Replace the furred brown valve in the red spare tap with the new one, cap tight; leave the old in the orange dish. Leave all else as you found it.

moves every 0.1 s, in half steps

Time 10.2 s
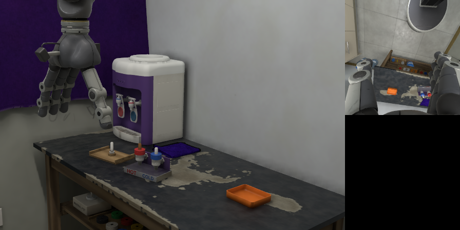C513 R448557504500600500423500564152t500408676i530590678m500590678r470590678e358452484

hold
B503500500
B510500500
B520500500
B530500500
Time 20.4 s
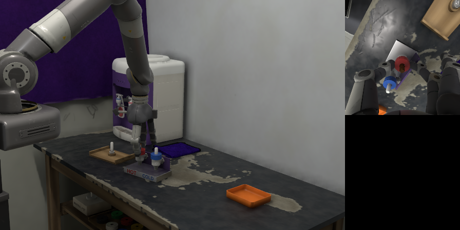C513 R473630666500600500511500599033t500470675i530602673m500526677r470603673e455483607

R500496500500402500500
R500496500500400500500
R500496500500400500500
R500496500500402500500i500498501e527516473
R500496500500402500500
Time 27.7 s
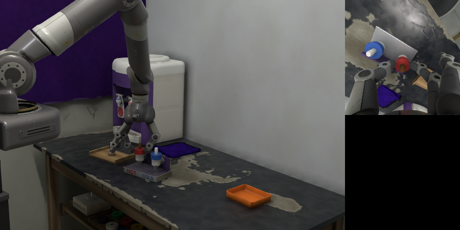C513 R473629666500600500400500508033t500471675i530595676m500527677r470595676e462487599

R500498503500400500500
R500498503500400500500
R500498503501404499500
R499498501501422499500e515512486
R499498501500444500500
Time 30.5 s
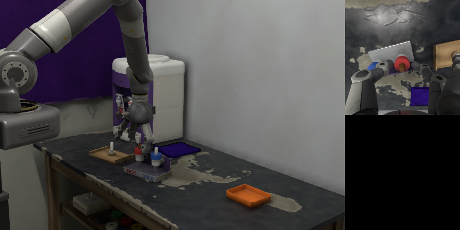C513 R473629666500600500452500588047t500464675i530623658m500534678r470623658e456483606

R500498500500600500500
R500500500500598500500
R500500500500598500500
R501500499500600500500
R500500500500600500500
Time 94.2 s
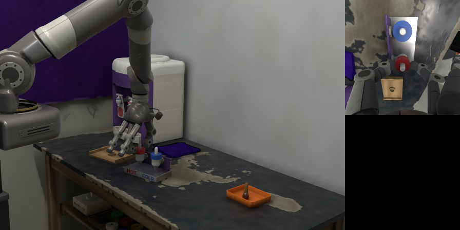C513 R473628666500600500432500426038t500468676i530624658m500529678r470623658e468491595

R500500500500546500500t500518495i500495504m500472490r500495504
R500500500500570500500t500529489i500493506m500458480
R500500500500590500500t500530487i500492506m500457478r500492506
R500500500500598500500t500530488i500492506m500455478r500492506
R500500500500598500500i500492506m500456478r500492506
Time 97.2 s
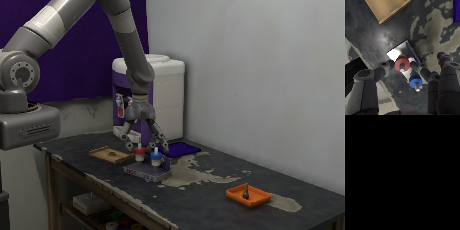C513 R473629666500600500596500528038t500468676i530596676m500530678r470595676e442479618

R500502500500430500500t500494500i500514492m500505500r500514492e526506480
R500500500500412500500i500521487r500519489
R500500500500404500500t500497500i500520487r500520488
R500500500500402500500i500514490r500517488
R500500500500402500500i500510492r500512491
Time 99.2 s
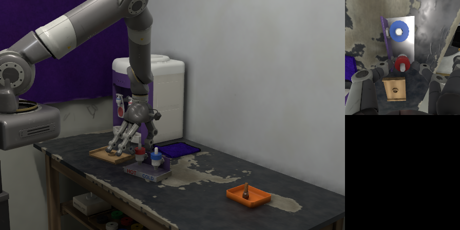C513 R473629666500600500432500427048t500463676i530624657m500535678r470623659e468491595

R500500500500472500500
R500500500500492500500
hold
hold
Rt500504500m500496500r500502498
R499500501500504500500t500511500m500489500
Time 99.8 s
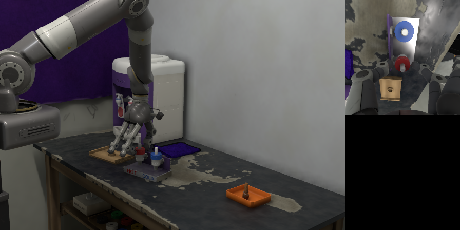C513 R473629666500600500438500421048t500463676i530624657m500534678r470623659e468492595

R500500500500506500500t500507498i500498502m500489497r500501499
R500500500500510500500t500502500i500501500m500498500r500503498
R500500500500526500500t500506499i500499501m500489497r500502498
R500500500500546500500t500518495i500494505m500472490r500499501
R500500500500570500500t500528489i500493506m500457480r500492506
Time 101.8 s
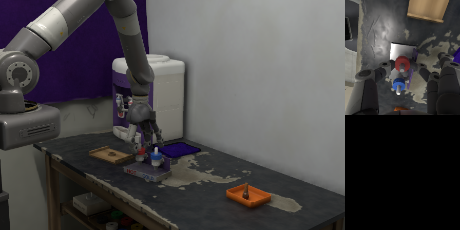C513 R473629666500600500563500578033t500470675i530598676m500527677r470597676e449481613

R499500501500598500500
R499500501500592500500
R500500500500576500500
R499500501500556500500r500498500
R500500503500530500500
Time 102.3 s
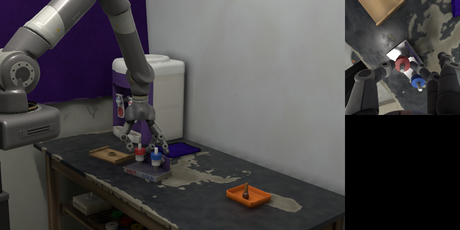C513 R473629666500600500599500517033t500470675i530598676m500527677r470595676e442479619

hold
hold
R500500500500500500500
hold
hold
hold
R500500500500500500500
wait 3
Rt500528489m500458480
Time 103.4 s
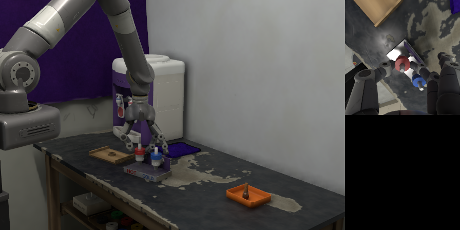C513 R473629666500600500599500515033t500471675i530598676m500527677r470594676e442479619

R500500500500498500500t500514496m500478493
R500500503500496500500t500499500m500499500
R500500503500494500500t500498500m500501500
R500500500500488500500t500498500m500502500
R500500500500472500500t500497500m500503500
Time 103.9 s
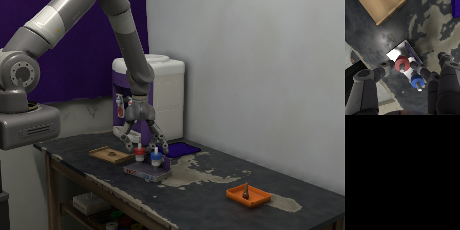C513 R473629666500600500597500524039t500467675i530598676m500530678r470594676e442479619

R500500500500454500500t500495500i500509495m500506500r500510495
R500500500500428500500t500495500i500515491r500520489
R500500500500410500500t500497500i500519487r500518490
R500500500500402500500i500517488r500515490
R500500500500400500500i500512490r500512492
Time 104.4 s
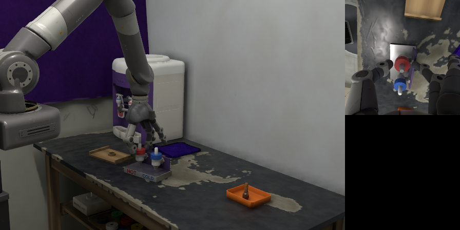C513 R473629666500600500560500580048t500463675i530616664m500535678r470613666e448480614

R500500500499400501500i500508494r500510493
R500500500499400501500r500507494
R500500500500402500500
R499500499500400500500i500501499r500502498
R500500500500400500500r500503497e530514473
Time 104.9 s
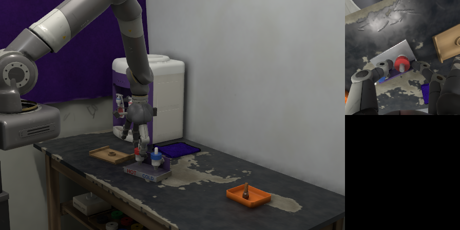C513 R473629666500600500466500594049t500463675i530624657m500535678r470620661e455483607

R500500500500402500500r500503497
R500500500500400500500r500505496
R500500500500400500500
R500500500500402500500r500505496
R500500500500400500500r500504497
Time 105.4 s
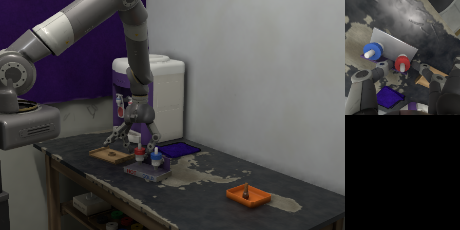C513 R473629666500600500403500525049t500463675i530625657m500535678r470623659e462487601

R499500499500400500500r500502498
R499502499500400500500
R501500499500402500500e522518479
R500500500500404500500
R500500500500422500500
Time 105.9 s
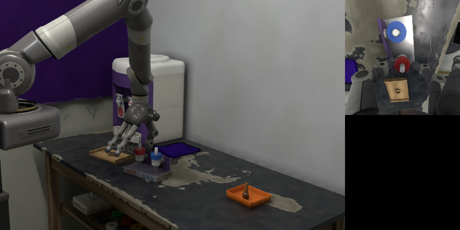C513 R473629666500600500424500435049t500463675i530625657m500535678r470623659e467491595

R500500500500444500500
R500500500500470500500
hold
hold
R500500500t500503500m500496500r500502498
R500500500500504500500t500511500m500489500
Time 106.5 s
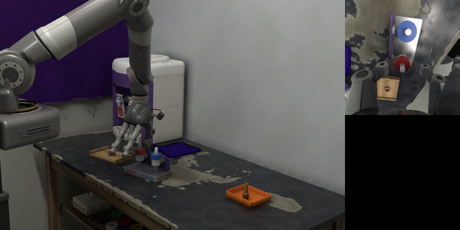C513 R473629666500600500444500417048t500463675i530625657m500535678r470623659e468492595

R500500500500506500500t500507499i500498502m500489498r500501499
R500500500500510500500t500501500i500500501m500498500r500503498
R500500500500526500500t500506499i500499501m500489497r500502498
R500500500500546500500t500518495i500496503m500473490r500499501
R500500500500570500500t500529489i500493506m500458480r500492506
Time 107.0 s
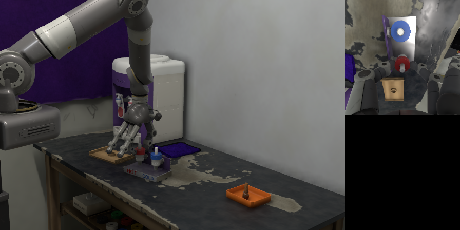C513 R473630666500600500428500431035t500469676i530622660m500528678r470623658e467491596

R500500500500590500500t500529488i500492507m500457478r500493506e489490512
R500498500500598500500t500530488i500493505m500456478r500492506
R500498500500598500500t500529488i500494504r500492506
R500498500500598500500i500495503r500492506
R500498500500598500500i500494504r500492505
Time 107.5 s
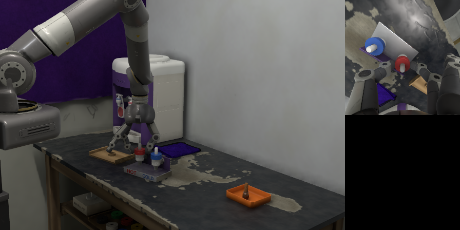C513 R473630666500600500401500516033t500471675i530610669m500527677r470611668e463487600

R500498500500596500500i500493504r500493505
R500498500500596500500
R500498500500598500500i500496502r500496502e482490516
R500498500500598500500i500496502r500501499
R500498500501598501500i500496502
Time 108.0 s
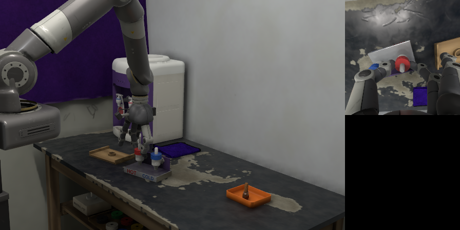C513 R473630666500600500448500585033t500471675i530602673m500527677r470603673e457484606

R500498500500598500500i500496502r500498501
R500500500500598500500
R499500501500596500500i500497501
R499498501500586500500
R499498501500572500500
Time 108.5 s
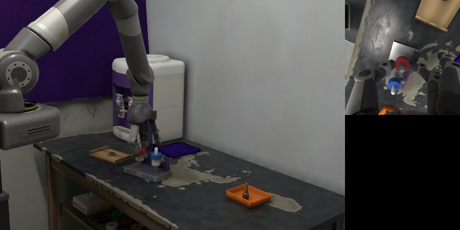C513 R473630666500600500545500589033t500471675i530597676m500527677r470602674e450481612

R499498501501556499500i500498501r500498501
R499498501501542499500
R499498501500536500500
R500498503500534500500
R500500500500492500500
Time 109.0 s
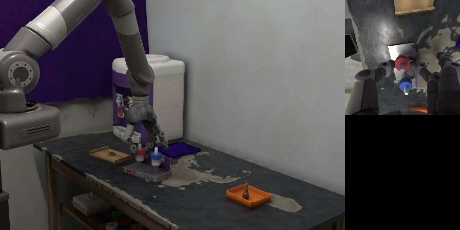C513 R473630666500600500578500563033t500471675i530595676m500527677r470600674e446480615

hold
hold
hold
R496500504
R496500504500500500500
R496500504500510500500
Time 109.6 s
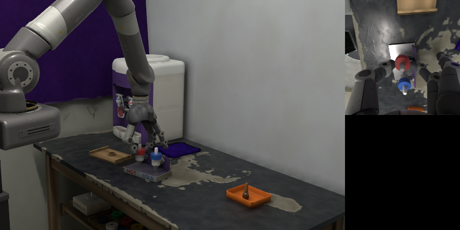C513 R473630666500600500572500570032t500471675i530595676m500527677r470600674e447480615

R496500504501520501500
R496500504501524501500
R495500506500524500500
R499500501500494500500
hold
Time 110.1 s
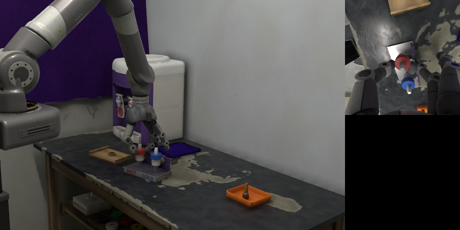C513 R474630665500600500580500561032t500471675i530595676m500526677r470600674e446480615

hold
hold
hold
Rt500519493m500470488r500499500
R497498503t500505499m500492498r500499500
R497496503t500499500m500501500r500501500
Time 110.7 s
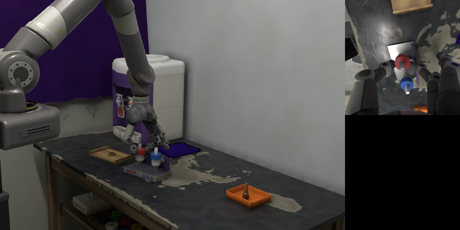C513 R474630665500600500579500562033t500470675i530595676m500527678r470599675e446480615

R499494501t500498500m500502500r500501500
R499482501t500497500m500503500
R499468501t500495500i500504498m500505500r500502498
R499448499t500485500i500516491m500514500r500512492
R497430494t500478500i500519489m500521500r500515491
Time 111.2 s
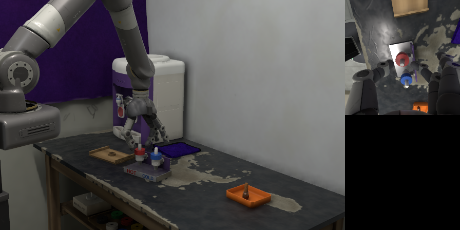C513 R474622666500600500579499562047t500463676i530599674m500534678r470603672e444475612

R486418485i500519488m500519500r500516489
R476416476i500515489r500513490
R472422469t500495500i500511491r500510492
R470432468i500507494
R473444470i500504497r500503497
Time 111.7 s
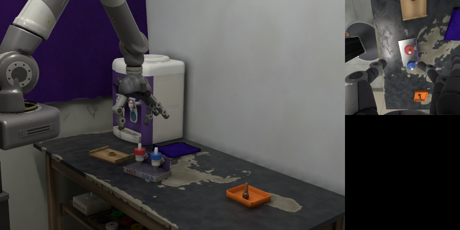C513 R468602660501600501579499562083t500446676i530622659m500552678r470623659e431461599

R477454474
R482468484r500501499
R490480491
R497492494r500503497
R500498497r500503497
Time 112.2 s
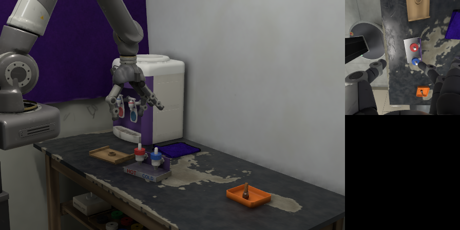C513 R463592655500600500578500562084t500445676i530625657m500553678r470622659e424456593

Rr500503497
Rr500505496
hold
Rr500503497
hold
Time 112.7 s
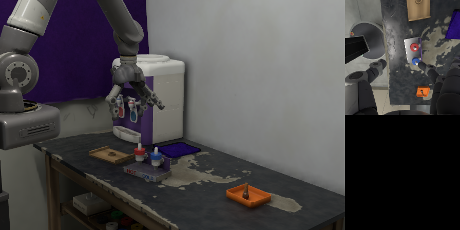C513 R463592655500600500578500562084t500445676i530624657m500553678r470625657e424456593

hold
hold
hold
hold
hold
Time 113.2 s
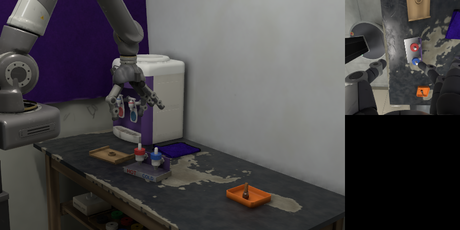C513 R463592655500600500578500562084t500445676i530624657m500553678r470625656e424456593

hold
hold
hold
hold
hold
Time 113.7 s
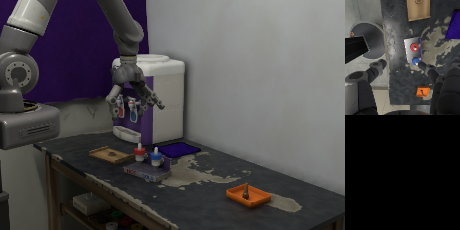C513 R463592655500600500578500562084t500445676i530624657m500553678r470625656e424456593

done
